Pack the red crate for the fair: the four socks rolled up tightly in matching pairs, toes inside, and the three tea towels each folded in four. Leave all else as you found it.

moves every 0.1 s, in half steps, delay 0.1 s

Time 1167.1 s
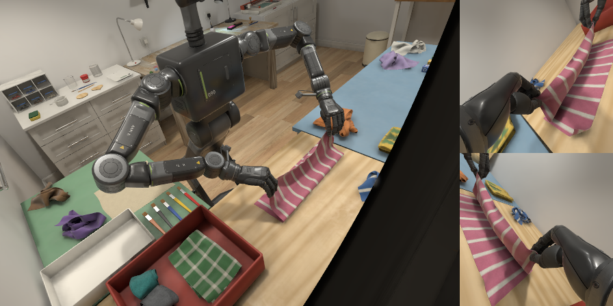C540 R500679403544590493588456486000t515540625i522552626m505552626r487547622l472549610e388620382 L569679470504590456492545589000t515456624i523447626m504450626r488453621l472451610e559612582

R484526516499500490500 L483528520491500499500
R482530515499500490500 L486530520491500499500e476526516
R483530513499500490500 L488532516491500499500
R486530512499500490500 L487532513491500499500
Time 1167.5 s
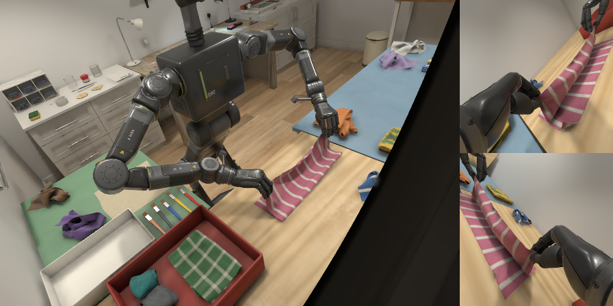C540 R496684406550586492585449486000t515540625i522552626m505552626r487547622l472549610e383627386 L565684473505586449493551586000t515456624i523447626m504450626r488453621l472451610e554618586

R489530510498500492500 L488530512491500499500
R490528508500500493500 L489528510
R494522506 L491522507496500500500
R494518506499498497500 L495516504
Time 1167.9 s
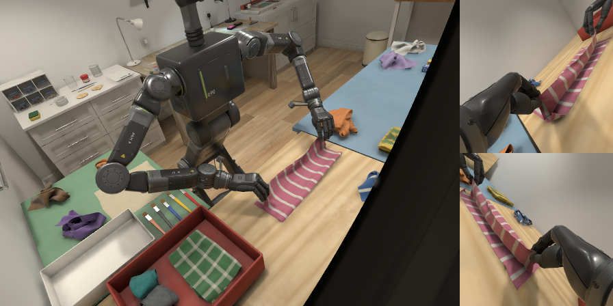C540 R494691408555583491582444487000t515540625i522552626m505552626r487547622l472549610e380633391 L563691476505583444493556583000t515456624i523447626m504450626r488453621l472451610e550623587

L499510502
R498504499
hold
hold
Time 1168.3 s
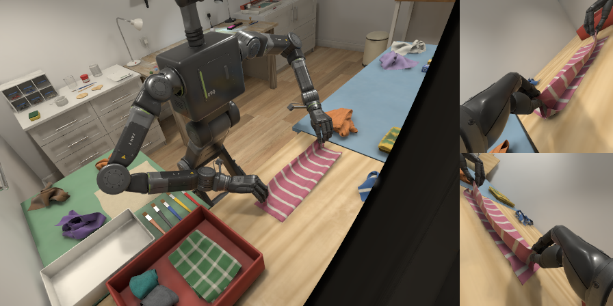C540 R493693409556582491581443488000t515540625i522552626m505552626r487547622l472549610e379634392 L562693477505582443493557582000t515456624i523447626m504450626r488453621l472451610e549625587

L498498499
hold
R501500498
R502500497
hold
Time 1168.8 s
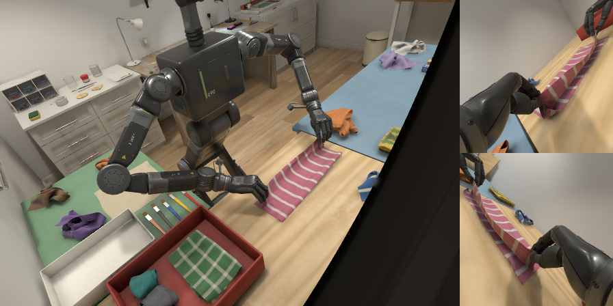C540 R493693409556582491581443487000t515540625i522552626m505552626r487547622l472549610e379635392 L562693477505582443493557582000t515456624i523447626m504450626r488453621l472451610e549625587

hold
R501500498
hold
R502498497 L502498497
R506490494 L506492494
R511484490501500503500 L509484489504500500500
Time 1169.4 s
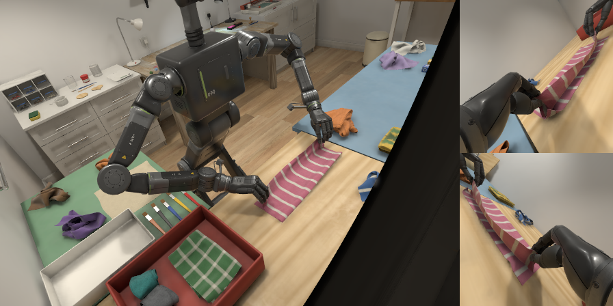C540 R494693409556582491581443487000t515540625i522552626m505552626r487547622l472549610e379635392 L562693477505582443493557582000t515456624i523447626m504450626r488453621l472451610e549625587

R514476485500500507500 L514476485506500501500
R516472481501500510500 L517470480509500501500
R520468479503500511500 L519468476509500501500
R522468478503500511500 L520466475511500502500
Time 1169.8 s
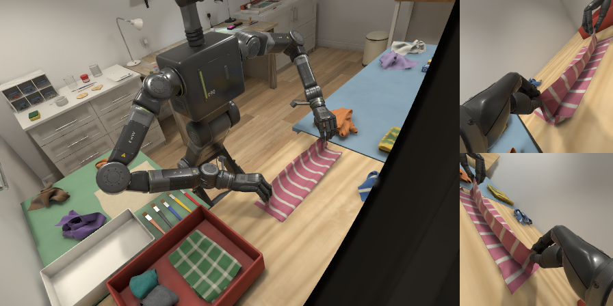C540 R496688406552585492584447487000t515540625i522552626m505552626r487547622l472549610e382631389 L565688473505585447493553585000t515456624i523447626m504450626r488453621l472451610e552622586

R523468477501500510500 L522466476511500502500
R521470477501500510500 L521468477509500501500
R517474480501500510500 L517474480509500501500
R515476483502500508500 L516476481509500501500
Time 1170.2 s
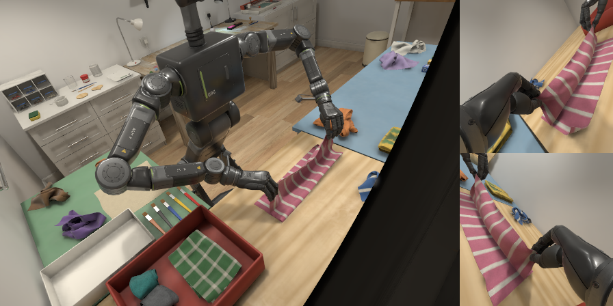C540 R501682401545589493588454486000t515540625i522552626m505552626r487547622l472549610e387624383 L569682469504589454493546588000t515456624i523447626m504449626r488453621l472451610e558616581

R514476485502500508500 L515476483509500501500
R515476483502500508500e525464482 L515474483509500501500
R515476483502500508500e527460482 L516474481510500499500e514478480
R518476483501500510500e528462484 L519474481510500499500e513486482
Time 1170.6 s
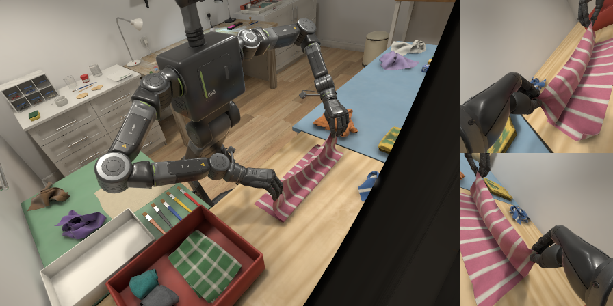C540 R504677398540592494590460486000t515540625i522552626m505552626r487547622l472549610e392617380 L573677466503591460492540591000t515456624i523447626m504449626r488453621l472451610e563609576

R520476479500500512500e533460485 L519476476512500500500e513490478
R524478475502500513500 L522474471512500500500
R526482472502500513500 L523480470511500502500
R526488472503500511500 L526488469511500502500
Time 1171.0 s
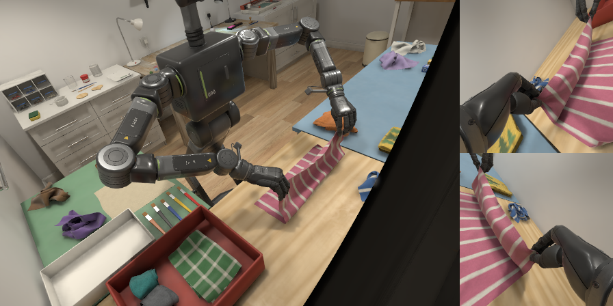C540 R509673393532595495593468485000t515540625i522552626m505552626r487547622l472549610e399609377 L577673461503595468492533594000t515456624i523447626m504449626r488453621l472451610e566607572

R526492472501500510500 L527492467512500500500
R527494470501500510500 L527492467510500499500
R526494472501500510500 L527492470509500501500
R523494474502500508500 L524494472507500500500
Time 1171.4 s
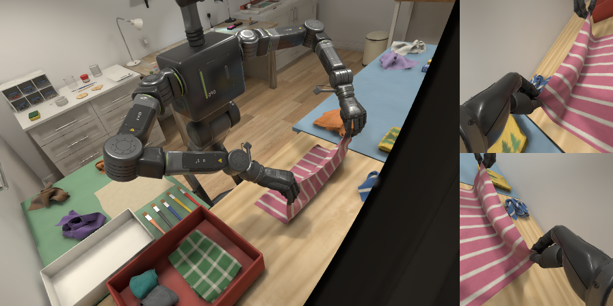C540 R514672387525597496596475485000t515540625i522552626m505552626r487547622l472549610e408601375 L583672454502597475492525596000t515456624i523447626m504449626r488453621l472451610e570607564

R517496480501500505500 L518496478505500499500
R512496484 L514496485504500500500
R506496494499500502500
hold
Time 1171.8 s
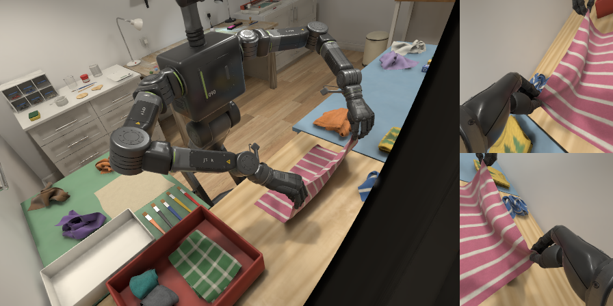C540 R518671383521598497597479485000t515540625i522552626m505552626r487547622l472549610e414596374 L587671450502598479492521597000t515455624i523447626m504449626r488453621l472451610e572608558

R497498501 L497498501
hold
hold
hold
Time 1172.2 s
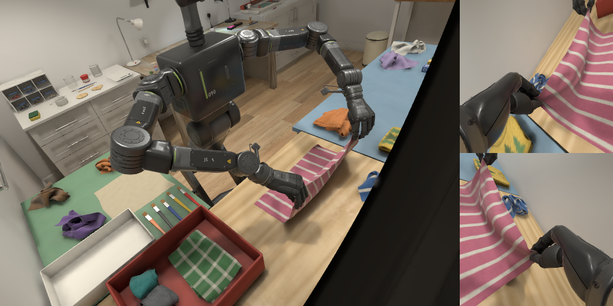C540 R518671383520598497597479485000t515540625i522552626m505552626r487547622l472549610e415595374 L587671450502598479492521597000t515455624i523447626m504449626r488453621l472451610e572608557

R496498502
hold
hold
hold
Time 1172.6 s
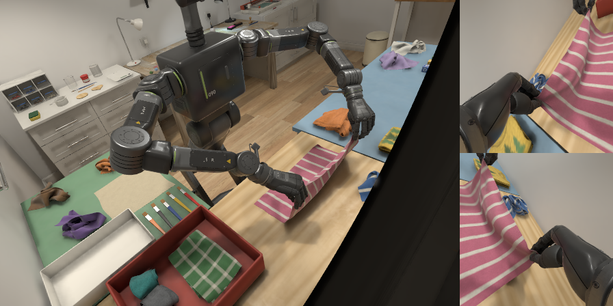C540 R518671383521598497597479485000t515540625i522552626m505552626r487547622l472549610e415595374 L587671450502598479492521597000t515455624i523447626m504449626r488453621l472451610e572608557

hold
R491502507501500498500 L494500506498500499500
R487504511500500496500 L488504512497500498500
R481508516499500495500e478528501 L482508517494500499500
R478510522498500492500e473534502 L478510522493500500500
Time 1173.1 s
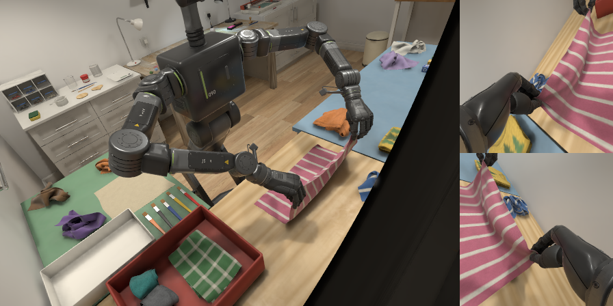C540 R517672385522597497596477485000t515540625i522552626m505552626r487547622l472549610e413597374 L586672451502597477492523597000t515456624i523447626m504449626r488453621l472451610e572608559

R475514522499500490500e463538503 L477514523491500499500
R474518524499500490500e464544506 L476516525489500498500
R474518524499500490500e464546509 L475518522489500498500
R474520524497500489500e463546511 L477520523489500498500
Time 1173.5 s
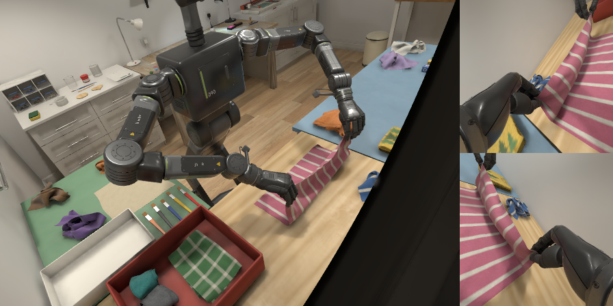C540 R512676390529596495595471485000t515540625i522552626m505552626r487547622l472549610e406605375 L582675456503596471492529595000t515456624i523447626m504449626r488453621l472451610e570609564

R475522522498500487500 L477524523488500500500
R478524522498500487500 L478524524488500500500
R478526522498500487500 L478526522488500500500
R479526520498500487500 L479526523488500500500
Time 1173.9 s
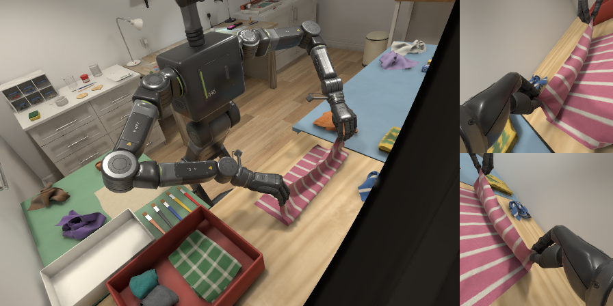C540 R507681394537593494592463486000t515540625i522552626m505552626r487547622l472549610e398615378 L577681461503593463492537592000t515456624i523447626m504449626r488453621l472451610e567610569

R479528520498500487500 L479528523489500498500
R479528520499500490500e479528515 L480528521488500497500e475538527
R479530520499500490500e471542525 L481528519487500499500e474538524
R482528517498500487500e466552533 L483528520488500500500e480530518
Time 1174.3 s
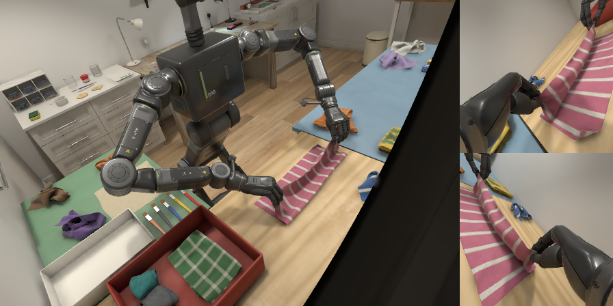C540 R503687398544589493588455486000t515540625i522552626m505552626r487547622l472549610e392624382 L573687465504589455493546589000t515456624i523447626m504449626r488453621l472451610e563616574

R481532516498500487500e467550536 L481530519488500500500e483522513
R481530516498500487500e470544534 L481530519489500498500e487520511
R481530516498500487500e472542535 L484530519489500498500e489516507
R482530517497500489500e475540534 L484530519489500498500e491516504
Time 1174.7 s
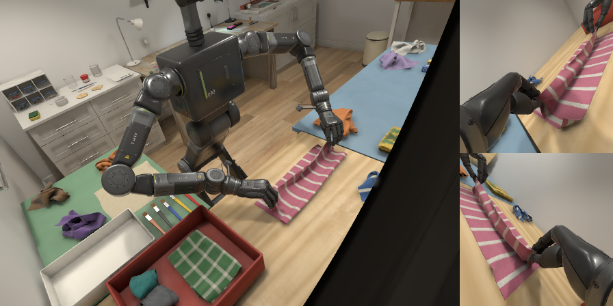C540 R500693402552585492584447487000t515540625i522552626m505552626r487547622l472549610e385634389 L570693469505585447493553585000t515456624i523447626m504449626r488453621l472451610e559621577

R485526517498500492500 L484528516491500499500e492514502
R486524515500500493500 L487526513493500500500
R489518510 L489520510
R491516507499500497500 L493514508498500499500
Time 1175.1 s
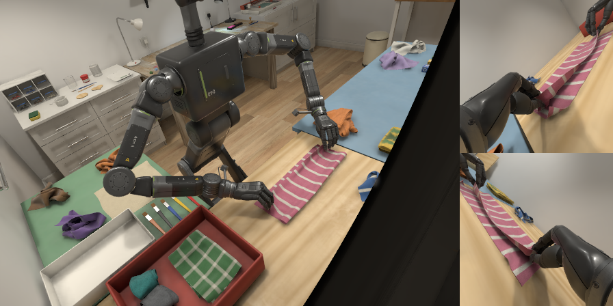C540 R497699406557582491581442487000t515540625i522552626m505552626r487547622l472549610e380641396 L567699472505581442493558581000t515456624i523447626m504449626r488453621l472451610e557624578

L496506502
hold
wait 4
R501500498 L501500498
R502500497
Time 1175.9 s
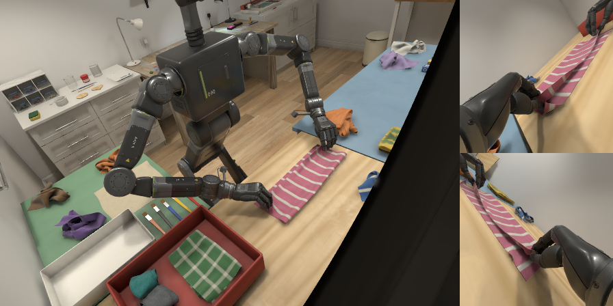C540 R496700406558581491580442487000t515540625i522552626m505552626r487547622l472549610e379643398 L566700473505581442494559581000t515456624i523447626m504449626r488453621l472451610e557625578

hold
hold
hold
hold
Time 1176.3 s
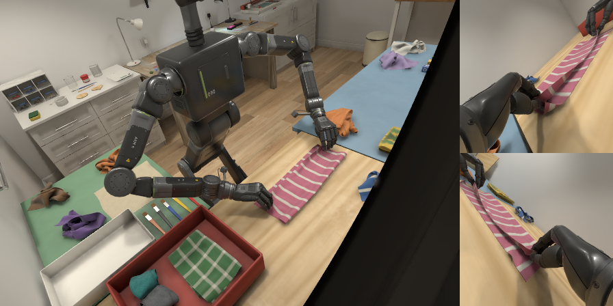C540 R496700406558581491580442487000t515540625i522552626m505552626r487547622l472549610e379643398 L566700473505581442494559581000t515456624i523447626m504449626r488453621l472451610e557625578

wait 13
R499500502 L498500499
R495502504 L496502502502500501500
R493504508501500503500 L492504505
R490504508501500505500 L491506507504500500500
R491504511501500505500 L490506508504500500500
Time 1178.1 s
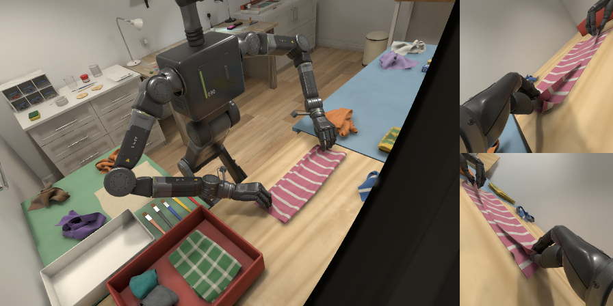C540 R495701407557582491581443487000t515540625i522552626m505552626r487547622l472549610e379643398 L565701474505582442493558581000t515456624i523447626m504449626r488453621l472451610e557625578

R489504510 L489506510506500501500
R490502508500500504500 L489504510506500501500
R489502507501500505500 L490502508504500500500
R491500507 L493502508503500499500
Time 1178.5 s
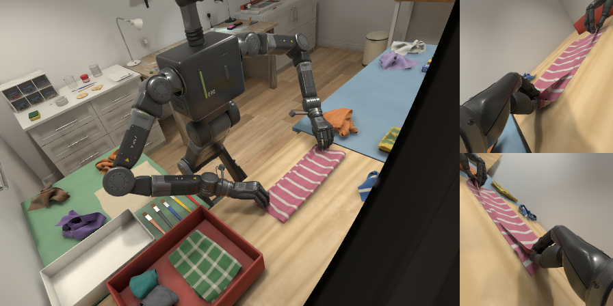C540 R493702410554584491583445487000t515540625i522552626m505552626r487547622l472549610e378642397 L563702476505584446493554584000t515456624i523447626m504449626r488453621l472451610e556624579

R495500504501500503500 L495500504503500499500
hold
hold
L500500500
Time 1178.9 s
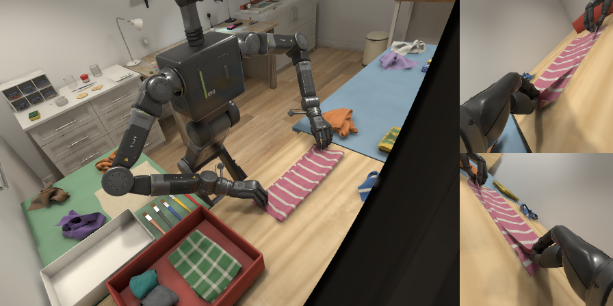C540 R492702410552585491584447487000t515540625i522552626m505552626r487547622l472549610e378641397 L562702477505585447493553584000t515456624i523447626m504449626r488453621l472451610e556624580

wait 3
Rt502521491i498488495m500494497r500501500l500501500 L499500497t502484493i497513495m501506497r500499500l500499500
R503498499t501513495i499493497m500497498r500503500l500503500 L498498496t501491496i498508497m500503498r500497500l500497500
R503496499t500499498i499504499m500505499r500508500l500508500 L499496495t501505500i499497499m500494499r500489501l499491500
R503494502t500500499i500501499m500502500r500506500l500504499 L499494495t501504500i500501499m500498499r500494500l500496499
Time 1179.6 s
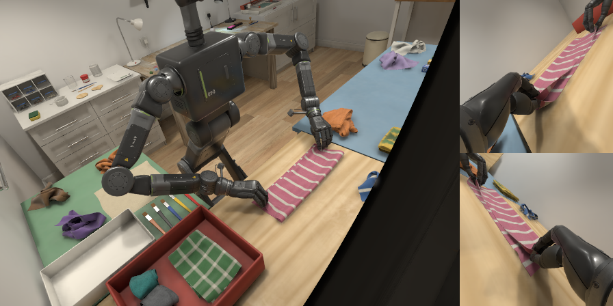C540 R492701410552585492584447487000t515540625i521553626m504552625r487549621l472551610e378641397 L562702477505585447493553584000t514456624i521446626m504449626r488451621l473449609e556624580

R501494503t500494499i500507499m500508500r500510500l500509500 L497492498t501510501i499495499m501492500r500492500l500491500
R497494505t500495501i500505500m500504501r500505500l500505500 L493494503t501507501i500498499m500497500r500498500l500496500
R492494509t500491500i500508500m500508500r500509500l500507500 L490494508t500509500i500492499m500493500r500493500l500493500
R486496512t500497500i500503500m500503500r500503500l500504500 L487496513t500504500i500498500m500498500r500497500l500497500
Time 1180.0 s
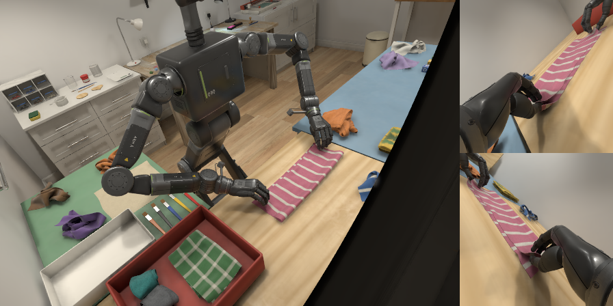C540 R492700412552585491584447487009t515535624i521559625m504559625r487558621l472560609e378640396 L561701477505585447493553584006t515464624i521443625m504442625r488443622l472441609e556623581

R480496514t500493500i500506500m500507500r500508500l500508500 L487496518t500509500i500493501m500494500r500492500l500492500
R476496513t500498500i500502500m500502500r500503500l500504500 L487496522i500497501m500497500r500496500l500496500
R474494512501500503500t500493500i500507500m500507500r500508500l500508500 L488494528504500500500t500513500i500492500m500492500r500492500l500491500
R471488513502500508500t500498500i500502500m500502500r500502500l500503500 L489490531509500501500t500508500i500498500m500498500r500498500l500498500
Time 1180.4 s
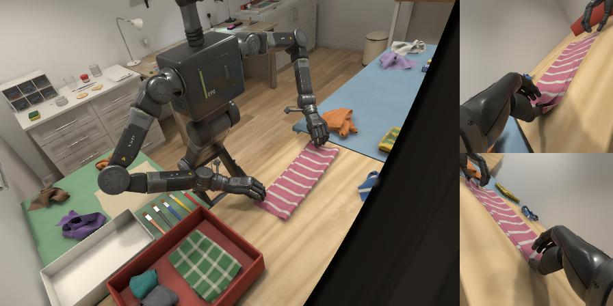C540 R487700415552585491584447487020t515530624i521564625m504564625r487565621l472566609e375639397 L558700481505585447493553584019t515471624i521437626m504437625r488436622l472434609e555620583

R472478511503500514500t500493500i500507500m500507500r500507500l500507500 L490478529513500501500t500512500i500493500m500493500r500494500l500493500
R476466509503500518500t500498500i500502500m500502500r500502500l500502500 L491466523518500501500t500506500i500497500m500497500r500497500l500497500
R485458505502500520500t500493500i500507500m500507500r500507500l500507500 L493458515520500502500t500504500i500493500m500492500r500492500l500492500
R492456502504500521500 L499454506522500502500t500500501i500495500l500495500
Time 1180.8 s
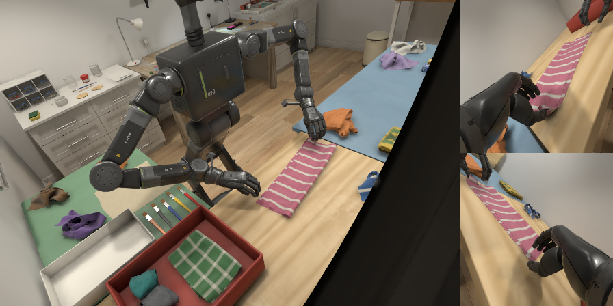C540 R482694417543590493589456486030t515524624i521570625m504570625r487571621l472572609e373633395 L556695488504590456492544590036t515482624i521430626m504430625r488430622l473428609e556611586

R496466500503500518500 L496464502518500501500t500499500r500496500
R497480501 L496480500
R500494500 L499494497502500501500t500499500
L501498498
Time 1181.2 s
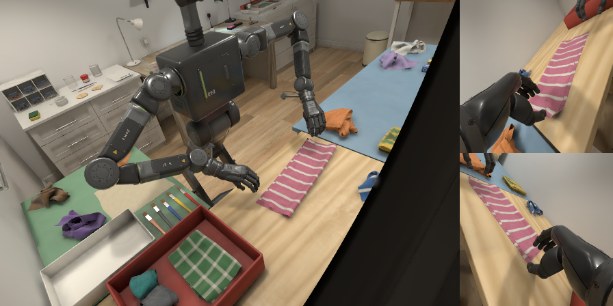C540 R480689418534594494593466485040t515520624i521574625m504575625r487575622l472577609e374627391 L555690489504594465492535593040t515481624i521426626m504425625r488425622l473423609e557602586

hold
hold
R515496495501494503500t500497500i500503500m500503500r500503500l500503500 L498498492502506501500t500503500i500497500m500497500r500497500l500497500
R527494493500490504500 L495498485503512499500
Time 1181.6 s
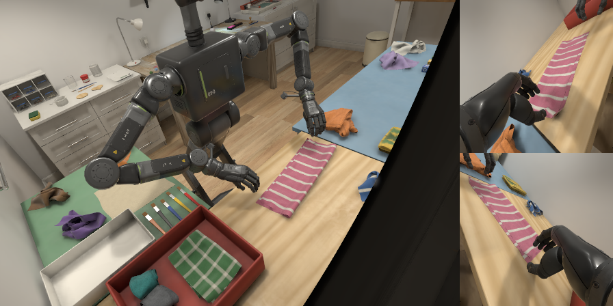C540 R481689418534594494593466485040t515520624i521574625m504575625r487575622l472577609e374627391 L555689489503594466492535594040t515481624i521426626m504425625r488425622l473423609e557602586

R523496493501492503500 L498498487
R509498496
hold
hold
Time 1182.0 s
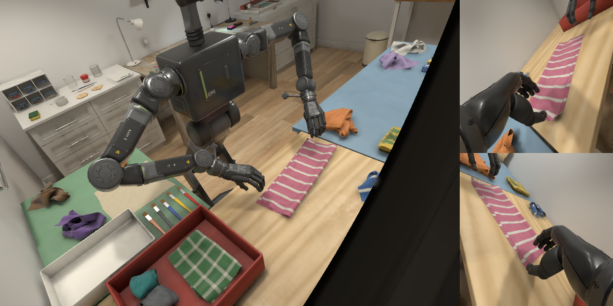C540 R484688417532595496594468490045t514517624i521577625m504578625r487578621l472580609e378626388 L555689487502594466497534594046t515484624i521423626m504422625r487422622l473421609e557603586

hold
Le499504502
Re500498500 Le493510508
Re500498500 Le492510509
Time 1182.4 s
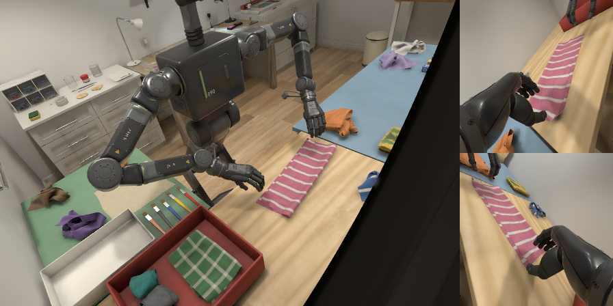C540 R484688417532595496594467490045t514517624i521577625m504578625r487578621l472580609e378626389 L555689487502594466497534594046t515484624i521423626m504422625r487422622l473420609e557603586

R511500497499494502500t501496500i500503500m500503500r500503500l500503500 L496498491500508500500t500503500i500497500m500497500r500497500l500497500e498514503
R537494492499486506500 L494496480502518501500
R561492488499476509500e571482459 L490498473504526500500e453596528
R572490489500472512500t500499500e591464457 L488498465503532499500l500499500e447618522
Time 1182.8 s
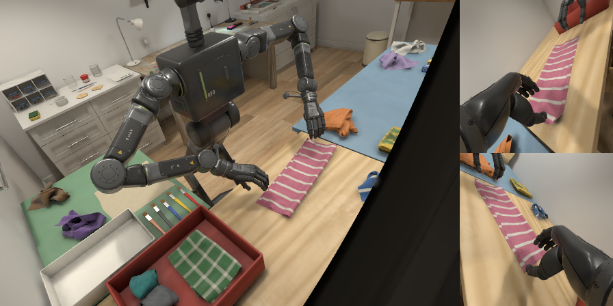C540 R489688417530595498595470497051t515514624i521580625m504580625r487581621l472582609e382626386 L553689484499595468505532594051t515486624i521421626m504420625r487420622l473418609e557606586

R576486490498470511500e599450459 L489500468503536499500
R573498499498470511500e603452464 L486502466503534499500
R569494502499470509500 L482492461503534499500
R570494505500470512500 L477496461503534499500
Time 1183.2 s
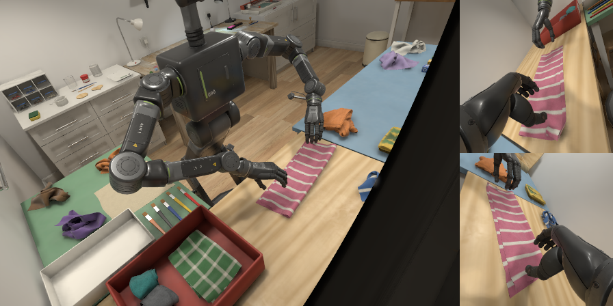C540 R505686416523597502596477518052t515513624i521580625m504581625r487581621l472583609e402618378 L550689477492595471528530591051t515486624i521420626m504420625r487420622l473417609e550627586

R564498510500470512500 L474498461503534499500
R560498517498470511500 L472496462504534498500
R557498522498472511500 L471496464507528497500
R556500524497472510500 L468500464510518495500
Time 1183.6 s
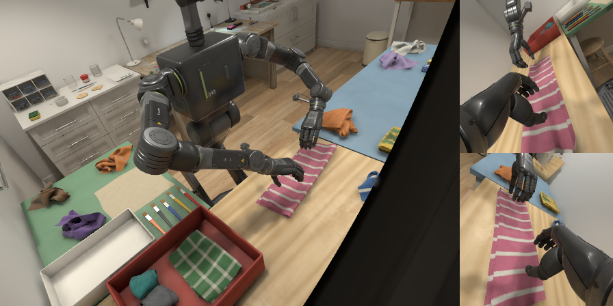C540 R518686419514599506591485540052t515513624i521580625m504581625r487581621l472583609e429600376 L544689469486596476550528582052t515486624i521420626m504420625r487420622l473417609e551638576

R553506525494474506500e646412579 L465504465511510493500
R551510528494476506500e609464570 L463508464511506493500
R548518533496476507500e579502555 L462512463511506490500
R548522533495474509500e566518549 L460514462511506490500
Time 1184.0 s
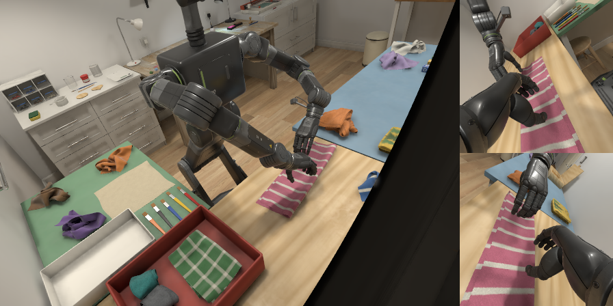C540 R530688424508600504582491557052t515513624i521580625m504581625r487581621l472583609e459582390 L538691462489598485557518580052t515486624i521420626m504420625r487420622l473417609e553645564

R547528538495474509500e565532551 L458516461512506491500
R546528540494478506500e557536548 L462518463511504493500
R539524535495480504500e545534541 L466516468510504492500
R530518527498484503500e532532533 L472512476507504492500
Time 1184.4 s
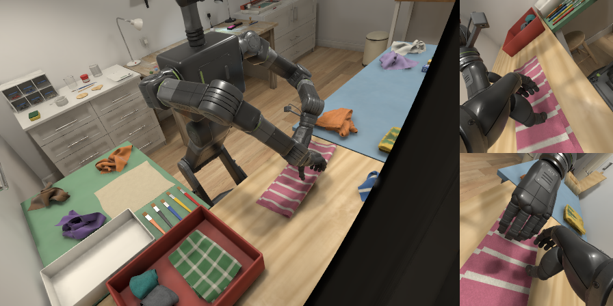C540 R540694432502600501571498571052t515513624i521580625m504581625r487581621l472583609e473587401 L530695454495600494561507579052t515486624i521420626m504420625r487420622l473417609e553651552

R519510519499490502500e518522520 L480506483
Re509516508 L487504490501502498500
R498500503498498499500 L495500497
R498496499
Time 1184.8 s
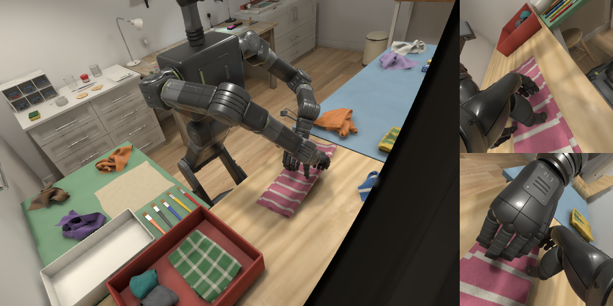C540 R544696435500600500566500575052t515513624i521580625m504581625r487581621l472583609e478592406 L527697451498600497563504577052t515486624i521420626m504420625r487420622l473417609e552654546

hold
hold
hold
R496496500 L496498502
hold
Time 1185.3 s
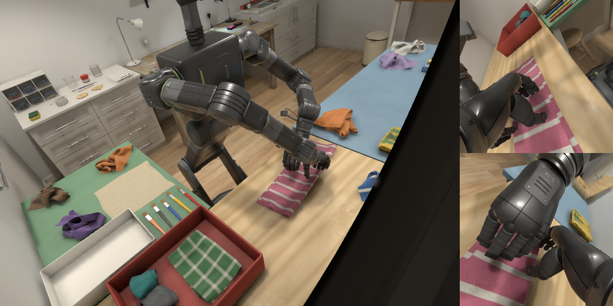C540 R544696435500600500566500576052t515513624i521580625m504581625r487581621l472583609e478592406 L527697451498600497563504577052t515486624i521420626m504420625r487420622l473417609e552654546

hold
R497498501
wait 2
R497504501 L496504500
R499514502 L497512498503500499500
R501520503e501528498 L498518496504500498500
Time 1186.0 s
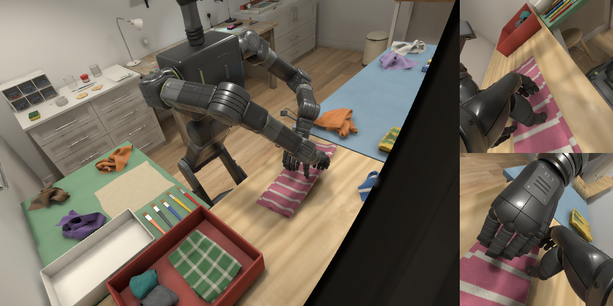C540 R544697435500600500566500575052t515513624i521580625m504581625r487581621l472583609e478592406 L527697452498600497563504577052t515486624i521420626m504420625r487420622l473417609e552654546

R501520503e499528497 L499518495
R499518502e501526498 L498516496501500498500
R499514502e498518499 L498514496501500498500
R499512502e497516498 L497512498
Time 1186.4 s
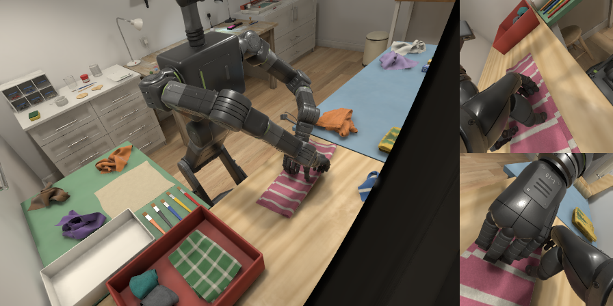C540 R544701436500600500566500576052t515513624i521580625m504581625r487581621l472583609e478597406 L527701451499600499563502577052t515486624i521420626m504420625r487420622l473417609e551656545

R500508500t500501500i500499500m500499500r500499500e498514499 L497508498501500498500t500498500i500501500m500501500r500501500
R498510499t500506500i500498500r500494500l501494500e494518494 L498508499t500494500i500503500r500505500l500506500
R497510498503500499500t501515499i500493500m500497500e491514492 L500508500499500502500t501485498i500507499m500503499r500506500
Rt501524496i500489499m500495499e492514493 Lt502476496i500511498m500506499l500506500
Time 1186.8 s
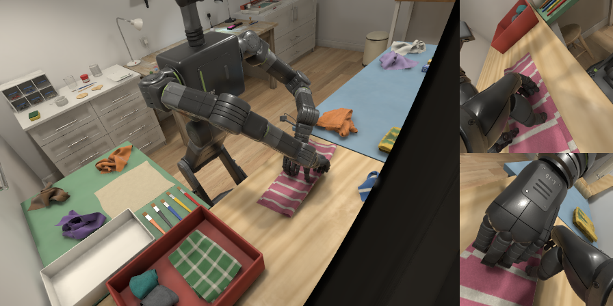C540 R545702436501600500566500575051t515513624i521579625m504579625r487580622l472582609e477600405 L526702450500600499563501577051t515487624i521421625m504421625r487421622l473418609e551656544

R498510499504500498500t502525495i500489498m500494499r500497500l500498500 L500510500499500502500t502476495i499512498m500507499r500504500l500503500
Rt502520495i500490498m500493499r500495500l500496500 L500508500498500503500t502482496i499510499m500507500r500505500l500505500
R497506498504500498500t501511497i500491499m500493500r500494500l500494500 L501506503498500503500t501490497i500509499m500507499r500506500l500506500
R495506497504500498500t500507499i500492499m500494500r500494500l500494500e487518487 Lt500494499i500508499m500506500r500506500l500507500
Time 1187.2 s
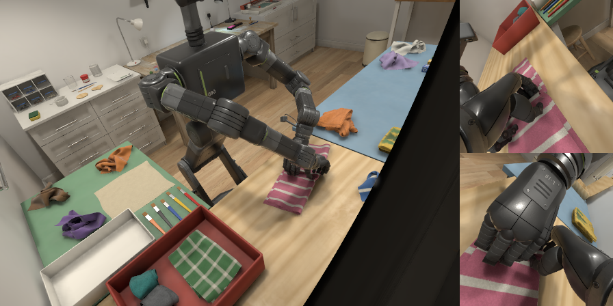C540 R545703436502600502566497575019t517537620i521569623m504573623r487574622l473576609e476602403 L526703450498600497563504577017t516463620i520432624m504428624r487427622l473425609e550656545

Ri500493499m500495500r500495500l500494500e485520486 L500504504499500502500i500507499m500505500r500506500l500506500
R494504499501500498500t500504499i500494499m500496500r500495500l500495500 L499504502497500501500t500497500m500504500r500505500l500505500
R494504499503500499500m500496501r500495500l500495500 L499504502497500501500i500505500m500504500r500505500l500504500
R495504497504500498500t500504499i499495499m500496500l500496500 L501504503499500502500t500495499i500506499m500504500r500504500l500503500
